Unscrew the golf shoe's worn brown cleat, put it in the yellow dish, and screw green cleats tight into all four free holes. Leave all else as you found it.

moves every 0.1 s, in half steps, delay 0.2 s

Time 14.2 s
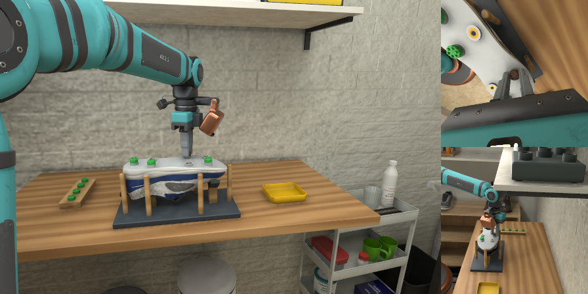C516 R476560440500600500513500599020

R501498498502364501500
R501498498500364500500
R498498499502364501500
R499498498501364502500
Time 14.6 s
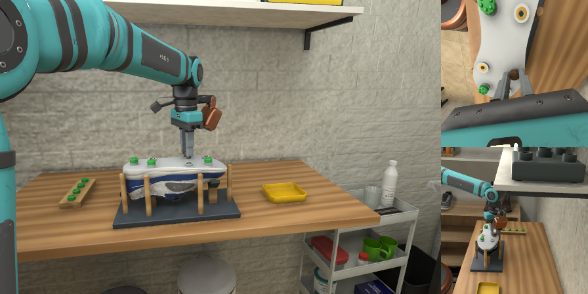C516 R476560440500600499428500569020

R499498498501364502500
R500498498500364502500
R500498498500364502500
R500498498500364502500
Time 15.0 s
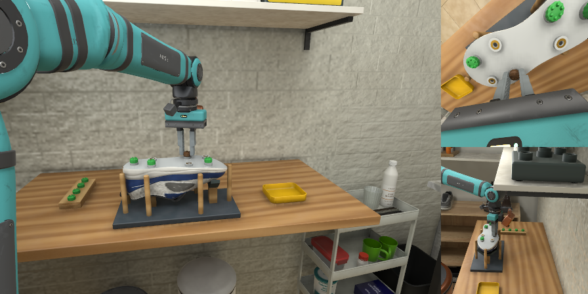C516 R476560440500600499400500503020

R499498497500364500500
R499498497500364500500
R499498499499364501500
R499498498498362501500
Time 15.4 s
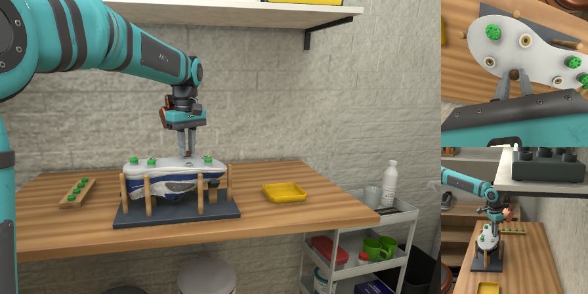C516 R476559440501600500439501421020

R499498498498362501500
R500498498500364500500
R500498498498364500500
R499498498498364499500
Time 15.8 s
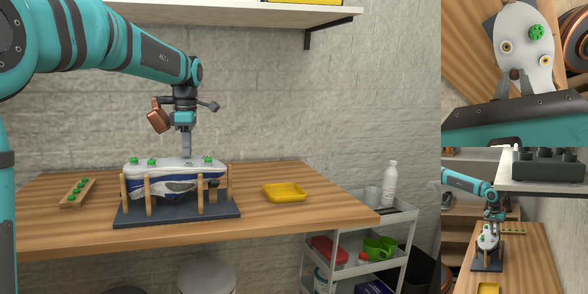C516 R476559440500600501518500402020

R499498497498372499500
R500498497500410500500
hold
hold
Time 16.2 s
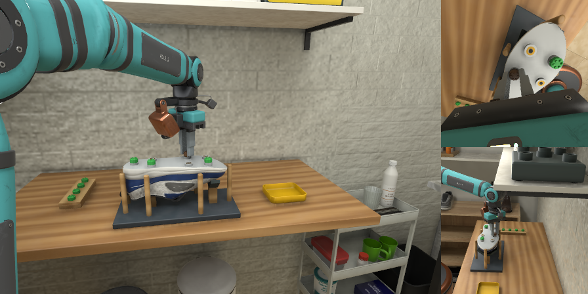C516 R476559440500600500584500445020

R499498498499498498500
hold
R499498498500500500512
R499498498500500500500
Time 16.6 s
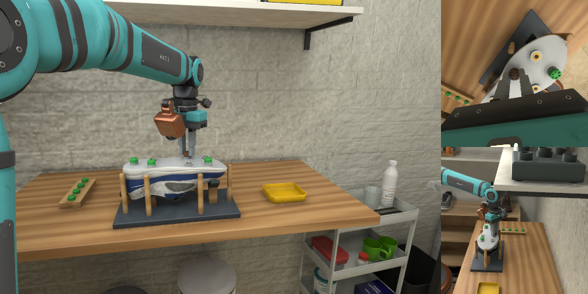C516 R476559440500600500589500455020

hold
hold
R499498498500508500500
R499496498500546500500
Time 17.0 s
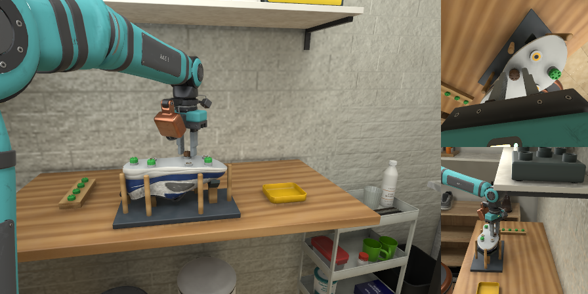C516 R476560440500600500589500455032

R499496498500592500500
R499496498500624500500
R500498497500634500500
R500498497500636500500
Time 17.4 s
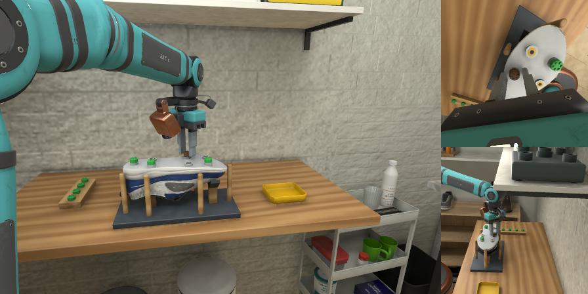C516 R476559440500600500561500421032

R499498497500636500500
R499498498500636498500
R498498498500636498500
R500498498500636500500
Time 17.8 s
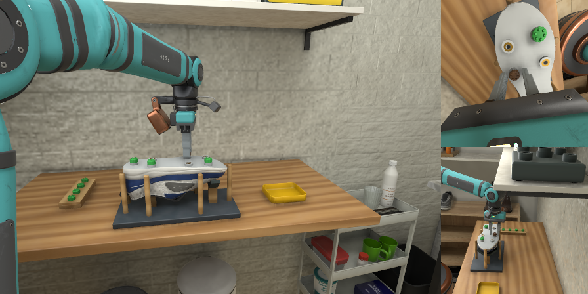C516 R476559440500600500493500400032

R499496498502636499500
R499496498502636499500
R499496499501636499500
R498498499500636500500
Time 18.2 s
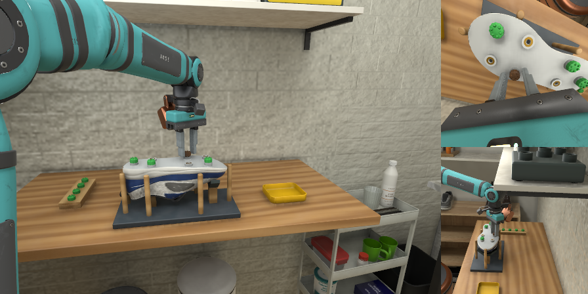C516 R476559440500600500421500438032

R500498500500636500500
R498498498500636500500
R500498498502636500500
R499498496502636499500
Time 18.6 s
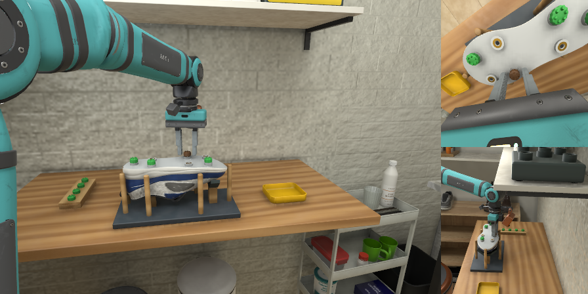C516 R476559440500600499404500527032

R499498498500636500500
R499498498500636500500
R498498499498636499500
R499496497500636500500
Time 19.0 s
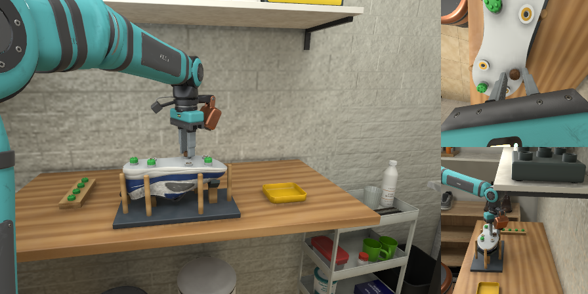C516 R476559440500600500447500584032

R499496498500636500500
R500498498500636500500
R500498498500636500500
R499498498500636500500
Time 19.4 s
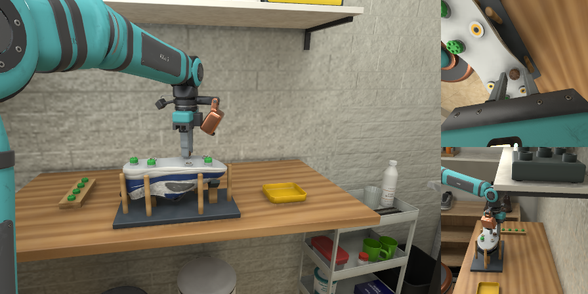C516 R476559440500600500527500596032

R499498498500636500500
R499498499499636501500
R498498499499630502500
R498496499500590500500
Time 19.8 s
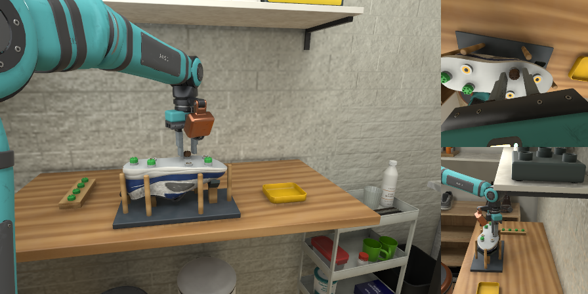C516 R476559440500600500590500545032

R498496498500546500500
hold
R500498498500502500468
hold
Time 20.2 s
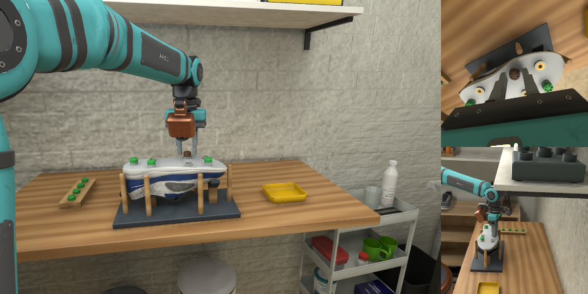C516 R475559440500600500600500495032

hold
hold
R500498498500492500500
R500498498500452500500
R500498498500408500500
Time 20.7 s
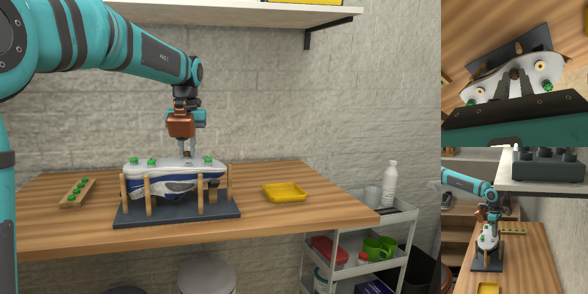C516 R476559440500600500600500495020

R500498498500376500500
R500498500500366500500
R500498500501364498500
R498498499501364498500
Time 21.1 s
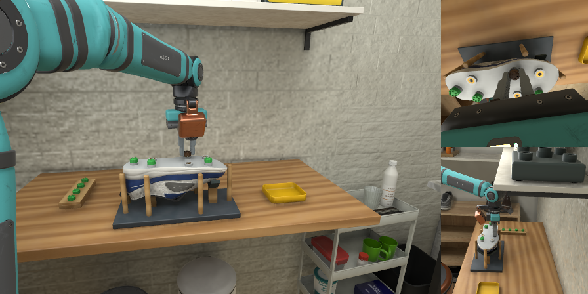C516 R476559440499600500588501548020

R499498499501364499500
R499498498502364499500
R499498498502364499500
R500498498502364500500
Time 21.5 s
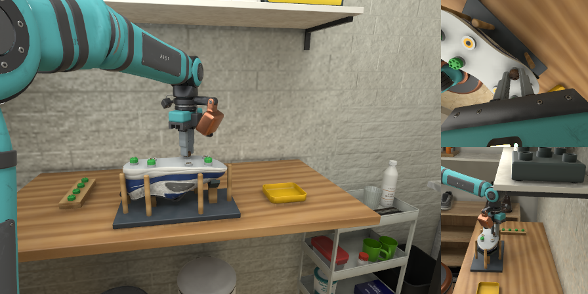C516 R476559440500600499523501597020

R500498498502364500500
R501498498502364501500
R498498499502364501500
R498498499502364501500
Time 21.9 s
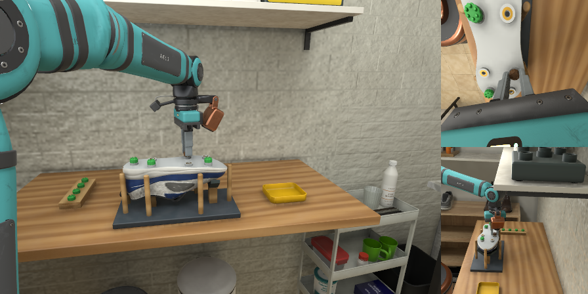C516 R476559440500600499443500582020

R499498498502364499500
R499498498503364501500
R500498498502364500500
R500498498500364502500
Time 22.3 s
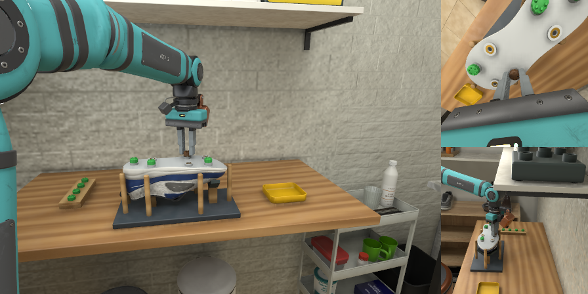C516 R476559440500600499403500524020

R500498498500364500500
R500498500500364500500
R500498500500364500500
R499498499500364500500
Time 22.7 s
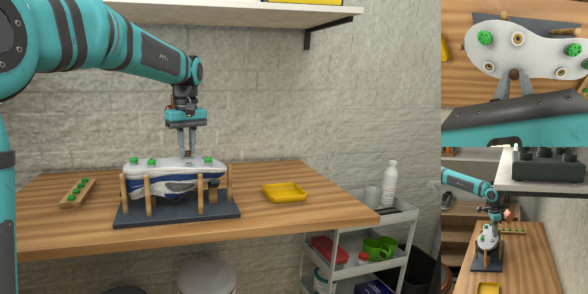C516 R476559440500600500417500444020

R499498498500364500500
R499498498500364500500
R500498498500364500500
R500498498500362500500
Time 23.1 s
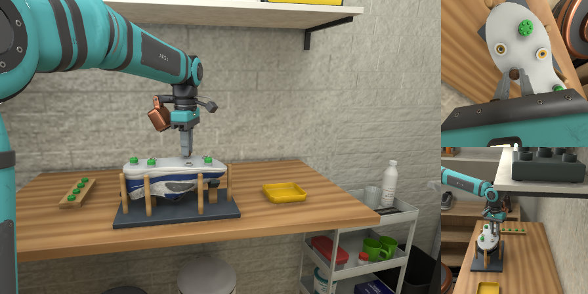C516 R475559440500600500497500400020

R501498498500362500500
R500498500500372500500
R500498500500410500500
hold
